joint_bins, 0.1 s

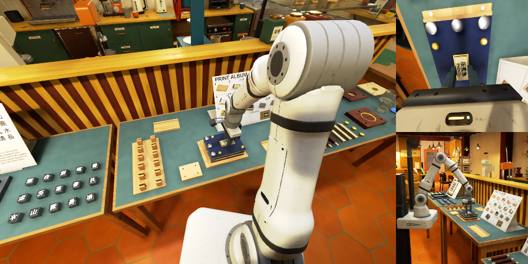R joints -12 22 122 -1 36 78, 485 91 65, 1 0 -100, 91 42 1, 27. Torso joints 466. Base. Head 9 49. Camera 1 162 666, 65 10 -75, 16 -99 0

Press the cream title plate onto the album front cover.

128 128 128 128 128 128 0 128 128 128 128 128 128
